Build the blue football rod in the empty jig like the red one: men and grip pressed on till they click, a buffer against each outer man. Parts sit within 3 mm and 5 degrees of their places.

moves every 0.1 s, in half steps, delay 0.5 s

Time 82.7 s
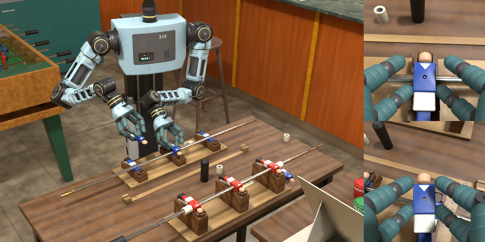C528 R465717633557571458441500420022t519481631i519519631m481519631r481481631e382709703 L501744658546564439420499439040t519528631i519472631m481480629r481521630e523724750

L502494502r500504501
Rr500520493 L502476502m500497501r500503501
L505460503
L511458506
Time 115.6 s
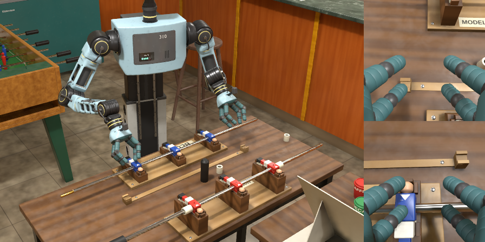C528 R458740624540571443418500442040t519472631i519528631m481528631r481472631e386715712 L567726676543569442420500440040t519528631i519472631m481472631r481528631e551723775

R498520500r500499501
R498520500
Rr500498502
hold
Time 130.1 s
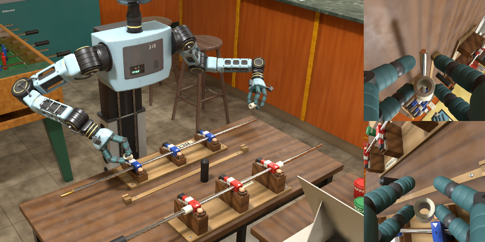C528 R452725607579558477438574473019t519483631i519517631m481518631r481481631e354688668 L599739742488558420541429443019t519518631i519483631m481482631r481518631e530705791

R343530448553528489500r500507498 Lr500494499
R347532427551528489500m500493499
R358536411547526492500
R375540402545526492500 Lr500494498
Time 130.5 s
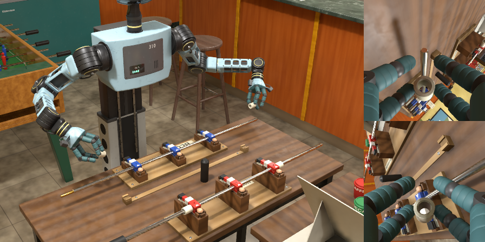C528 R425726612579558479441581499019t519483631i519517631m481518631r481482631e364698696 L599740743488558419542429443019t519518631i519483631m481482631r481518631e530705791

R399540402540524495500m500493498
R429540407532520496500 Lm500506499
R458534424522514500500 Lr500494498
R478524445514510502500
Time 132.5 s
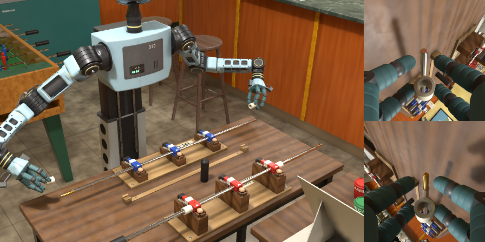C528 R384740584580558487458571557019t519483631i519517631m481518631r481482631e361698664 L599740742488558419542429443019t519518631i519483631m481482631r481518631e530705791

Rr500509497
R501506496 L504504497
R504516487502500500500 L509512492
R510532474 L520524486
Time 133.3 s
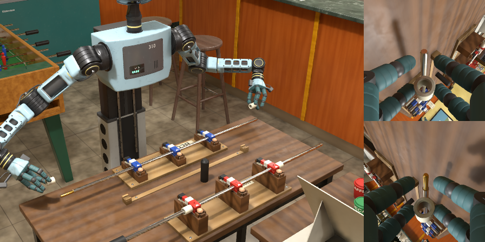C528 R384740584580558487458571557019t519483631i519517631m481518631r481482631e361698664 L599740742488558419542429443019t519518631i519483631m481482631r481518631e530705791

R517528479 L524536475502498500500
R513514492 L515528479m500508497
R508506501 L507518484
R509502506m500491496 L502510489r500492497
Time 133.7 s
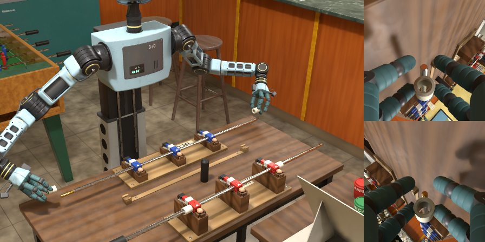C528 R387747577581557488459571557019t519483631i519517631m481518631r481482631e364699656 L604745739488558419542429443019t519518631i519483631m481482631r481518631e534705788

R512500510r500510496 L497504492
R517500513 L491502494
R519498515 L486500490
R515498514 L482500489m500509497r500492497
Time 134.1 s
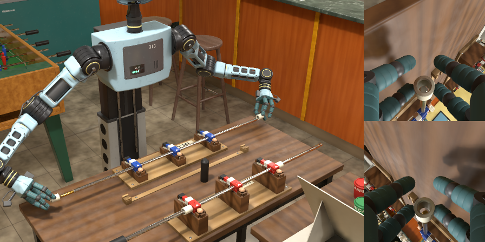C528 R389752574581557488458571557019t519483631i519517631m481518631r481482631e367700651 L608751735488558419542430443019t519518631i519483631m481482631r481518632e540706784

L479500487
L484498491
Rm500490497
hold
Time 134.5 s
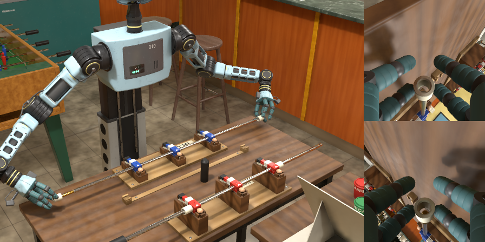C528 R392752575581558488458571557019t519483631i519517631m481518631r481482631e367701653 L608752733488558420542430443019t519518631i519483631m481482631r481518631e540707783

hold
Rr500509497 Lr500492497
hold
R500500502 L498500498
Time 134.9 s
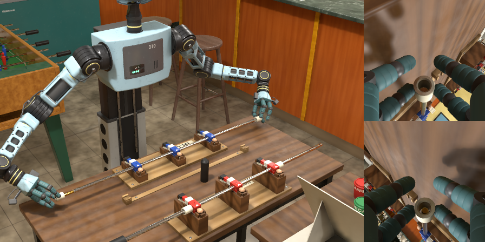C528 R393752576581558488458571557019t519483631i519517631m481518631r481483631e366701655 L605752731488558420542430443019t519518631i519483631m481482631r481518631e537708784

R507500505m500489497 L493500495m500510497
R514500512 L484500489
R526500520 L470500479
R535500526m500489497r500509498 L454500468
R545500535 L431500451
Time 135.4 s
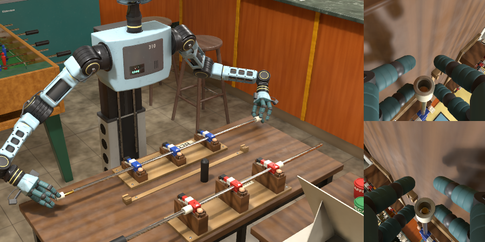C528 R393752576581558488458571557019t519483631i519517631m481518631r481483631e366701655 L605752731488558420542430443019t519518631i519483631m481482631r481518631e536708784

R552498540 L410500437
R559498545r500510497e497510551 L395500423
R566498549 L386498417r500491497
R579498557 L381498413
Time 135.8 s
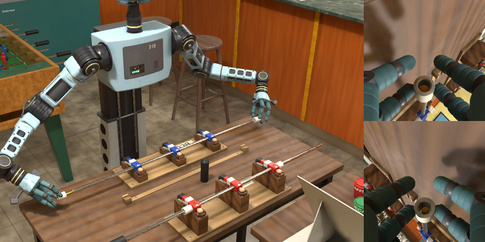C528 R395752577581558488458570557019t519483631i519517631m481518631r481483631e366702657 L603752730488558420542430443019t519518631i519483631m481482631r481518631e534709784

R593498565 L379498412
R604498573 L379500412
R611498578r500511496 L383500413
R614498581 L390500420
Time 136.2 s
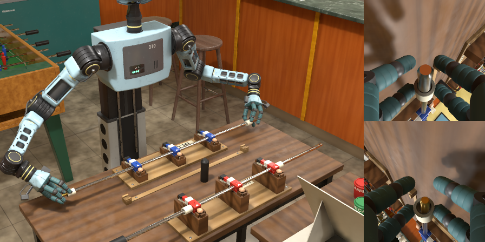C528 R403752583580558488458570557019t519483631i519517631m481517631r481482632e366704665 L590752720489559420542430443019t519518631i519483631m481483631r481518631e524712785

R616498583 L404498430m500509498
R616498583 L427500446r500490497
R614498580 L449500462
R604498573m500489496 L470500477
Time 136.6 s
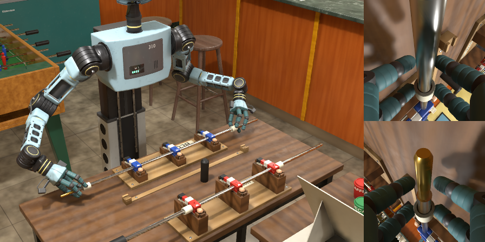C528 R414752592580558488458570557019t519483631i519517631m481518631r481482632e367706675 L574752708489559420542430443019t519518631i519483631m481483631r481518631e510714785

R592498563 L481500485m500510497
R569498547
R549498534
R530498521
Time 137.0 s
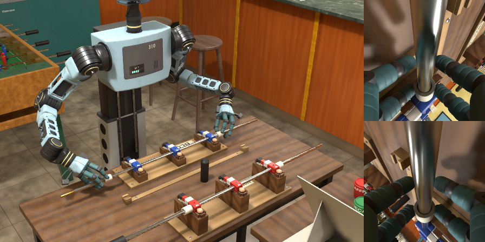C528 R435752606580558487458570557019t519483631i519517631m481518631r481482631e369707685 L555752694489558420542429443019t519518631i519483631m481482631r481518631e500714783

R518500511
Lm500510496
R507500503m500487495r500509497 Lr500491498
hold
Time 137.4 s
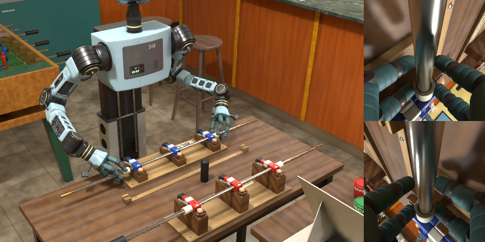C528 R450752617581558487458571557019t519483631i519517631m481519632r481483631e372708691 L551752692489558419542429443019t519518631i519483631m481482632r481517631e497714782

Rm500487495r500508497
hold
Rt500497501i500503500m500489496r500505498 Lt500502500i500498500m500508497r500493498
Rt500490500i500510500m500497497r500497498 Lt500509500i500490500m500500498r500502499
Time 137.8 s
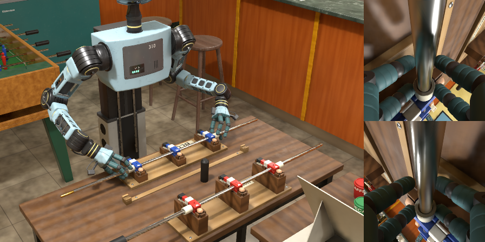C528 R453752620581558488458571557019t519483631i519517631m481519631r481484631e373709693 L551752691489558420542429443019t519518631i519483631m481482631r481517631e497714782

Ri500509500m500499497r500495499 Lm500498498r500504498
Rm500500498r500493499 Lm500496498r500505498
Rm500501499r500493501 Lm500496499r500506499
Rm500502500r500494501 Lm500494501r500506501
Rm500502501 Lm500495502
Rm500503501 Lm500496502
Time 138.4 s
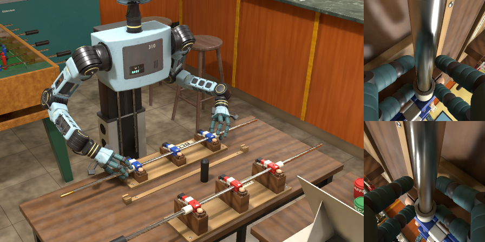C528 R454752620581558488458571557025t519479631i519520631m481519630r481483630e373709693 L551752691488558419542429443024t519520632i519480631m481482631r481518631e497714782

Rm500504502r500499501 Lr500502501
Rm500504502r500499501
Rm500503501 Lm500499500
Rm500502500
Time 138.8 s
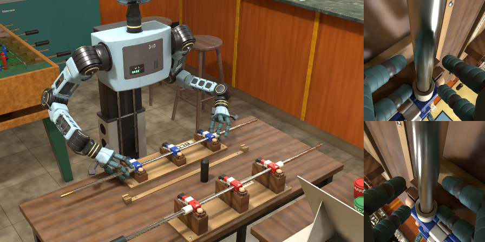C528 R454752620581558488458571557038t519473631i519527631m481521629r481475630e373709693 L551752691488558419542429443037t519526632i519473631m481477629r481524630e497714782

hold
R498498500t500493501i500507500m500508500r500493500
R496494503t500493500 L497496505
R489488506 L496490511
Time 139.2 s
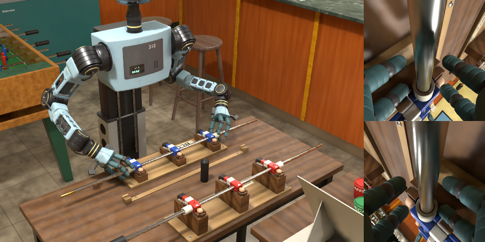C528 R454752620581558488458571557038t519473631i519527631m481526631r481473631e373709693 L551752691488558419542429443037t519527632i519473631m481473631r481527631e497714782

R477478510 L496480523
R466466512 L498470535
R455454508498498500500 L506462548
R455442498492494503500 L519456560502500502500
R473428476479486508500 L536454569505500503500
R505424457462474515500e469490440 L554450578509498505500
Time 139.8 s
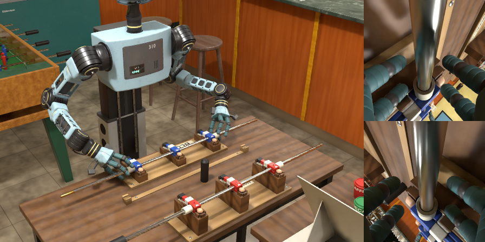C528 R454751620581558488458571557050t519466631i519533631m481533631r481467631e373708693 L550752692488558420542430443037t519527632i519473631m481473631r481527631e497713783

R553434444443460522500 L571448589513498504500
R596450445430450527500 L580444598517496505500
R631470461421444526500 L581440602519494505500
R651482482419444524500 L576438598517494505500
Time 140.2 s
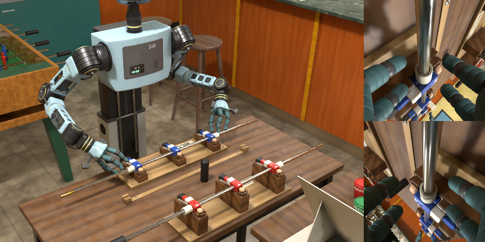C528 R447745621581558488458571556052t519466631i519533631m481534631r481466631e369704696 L551746698489558420542430443037t519527632i519473631m481473631r481527631e495710787

R660490508419444522500 L564440588515494503500
R662492530420446520500 L551446572513496502500
R658492553416446519500 L535460551508496501500
R654494568414446517500 L520474533
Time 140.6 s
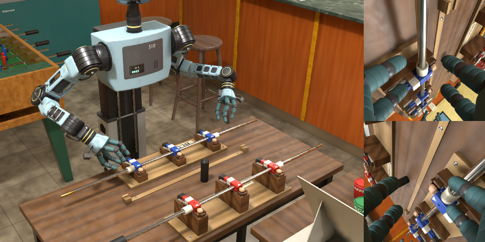C528 R452734614577563487442577528052t519466631i519534631m481534631r481466631e365704683 L560738712488563423544434439037t519527632i519473631m481473631r481527631e501707792

R651498573409444516500 L509488517
R650506569409446514500
R646520556415450513500
R637532541427458511500e603530486
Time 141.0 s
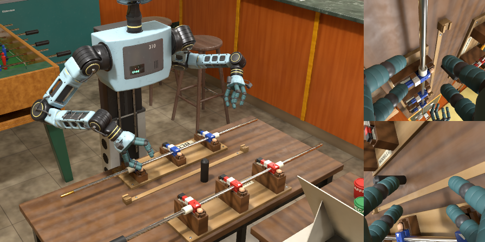C528 R473733612573566482432571481052t519466631i519534631m481534631r481466631e372710662 L571730725489569428548440435037t519527632i519473631m481473631r481527631e509702797

R614542525443468508500e585520489
R588544513460478503500e566512494
R556538506476486500500
R533528502488492500500
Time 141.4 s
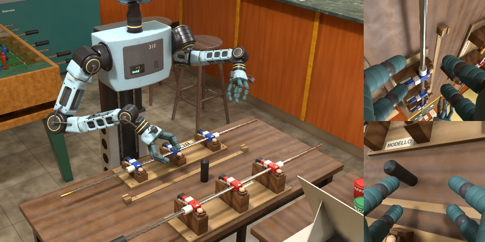C528 R500732622573562472440538429052t519466631i519534631m481534631r481466631e389718655 L574726731490571430549442434037t519527632i519473631m481473631r481527631e511701798

hold
hold
R500502502 L498498500
hold
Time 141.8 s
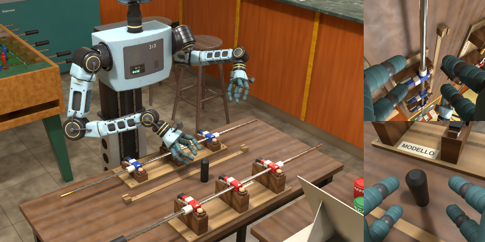C528 R520738627576555465455506411052t519466631i519534631m481534631r481466631e404722654 L575726731490571430549442434037t519527632i519473631m481473631r481527631e511701798

hold
hold
hold
hold
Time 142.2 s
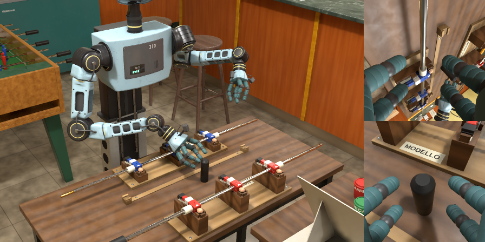C528 R524741627577553464458501409052t519466631i519534631m481534631r481466631e407722654 L574726731490571430549442434037t519527632i519473631m481473631r481527631e511701798

R496498499 L496498499
hold
hold
L496498501
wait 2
R502506500
R508512497498500498500
R517520493
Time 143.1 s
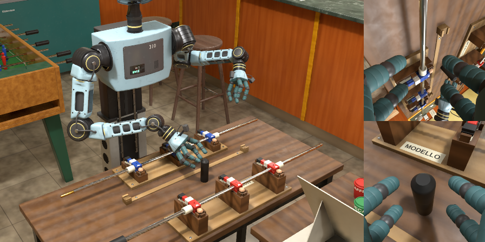C528 R524741627577553465458501409052t519466631i519534631m481534631r481466631e407722654 L574726731490571430549442434037t519527632i519473631m481473631r481527631e511701798

R523524490
R525526490
R525524490
R519520491
R515514493
R507508495
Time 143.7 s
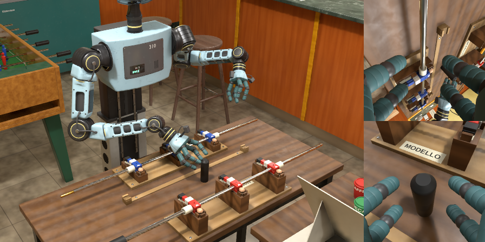C528 R526743627577553464458500409052t519466631i519534631m481534631r481466631e408723654 L574726731490571430549442434037t519527632i519473631m481473631r481527631e510701798

hold
hold
hold
Rt500506500i500494500m500494500r500506500
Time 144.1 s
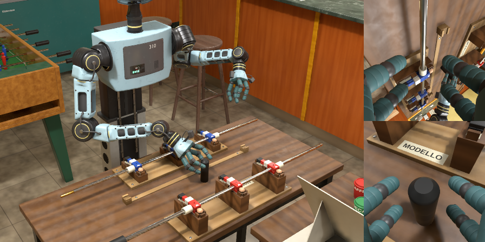C528 R530747625577553464458500409052t519466631i519534631m481534631r481466631e412723654 L574726731490571430549442434037t519527632i519473631m481473631r481527631e510701798

Rt500512500i500488500m500488500r500512500
Rt500512500i500488500m500488500r500512500
Rt500504499i500492498m500492498r500508498
Rt500516495i500475491m500475491r500525491
Rt500505499i500491498m500491498r500510498
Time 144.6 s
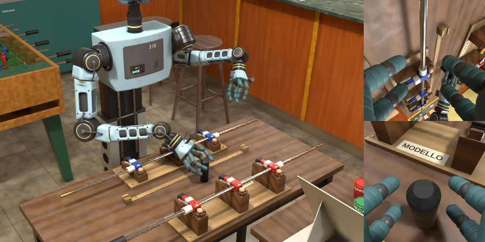C528 R531748624577553464458500409052t519466631i519534631m481534631r481466631e413723654 L574726731490571430549442434037t519527632i519473631m481473631r481527631e510701798

Rt500514496i500480492m500476491r500524491
Rt500509497i500485494m500478492r500523491
R498498500t500506498i500488496m500482494r500519493
R492494503t500502500i500494498m500488496r500514496
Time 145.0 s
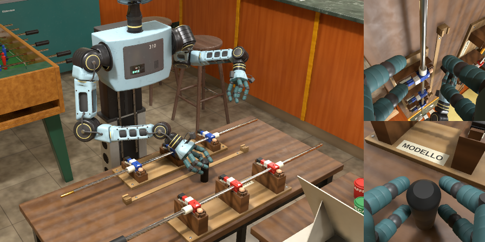C528 R531748624577553464458500409029t519477631i519523631m481523631r481477631e413723654 L574726731490571430549442434037t519527632i519473631m481473631r481527631e510701798

R487488504t500499500i500498499m500491497r500510497
R474476503502502500500t500498501i500501500m500494498r500507498
R459462497508504497500t500497501i500502501m500496499r500506499e464494490
R438448482517510493500i500502501m500497499r500505499e444488483
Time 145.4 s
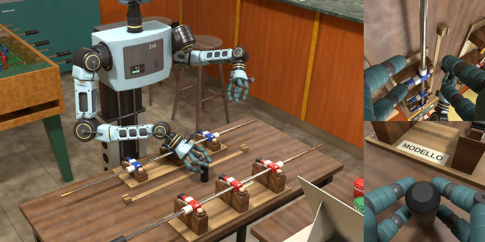C528 R531748624577553464458500409013t519484629i519514629m481520630r481479631e413723654 L574726731490571430549442434037t519527632i519473631m481473631r481527631e510701798

R417440468527514489500m500496499 L496498501502500500500
R392440454538520485500t500498501i500505502m500500501r500501500
R371444448546524482500i500504501
R378456454542524484500r500502500
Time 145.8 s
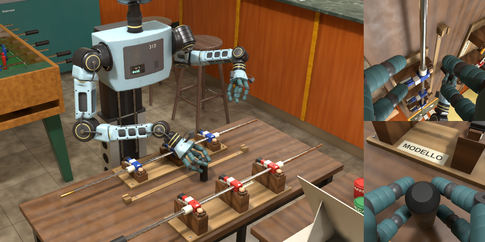C528 R530747625577553464458500409017t519482629i519515629m481521630r481478631e412723654 L574726731490571430549442434037t519527632i519473631m481473631r481527631e510701798

R416472470529516489500m500498500e424468495
Ri500501500
Rm500497499 L500500500
Rr500503499
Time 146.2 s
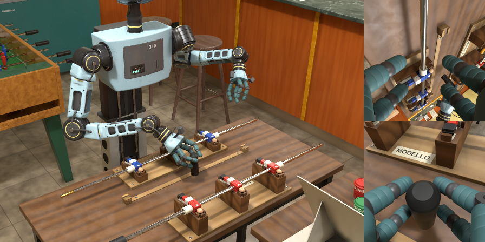C528 R518739621577554466452513413022t519480630i519517630m481522631r481478631e401721652 L574726731489571430549443434037t519527632i519473631m481473631r481527631e510701798

R498498500m500496499
hold
hold
R498500500m500496499
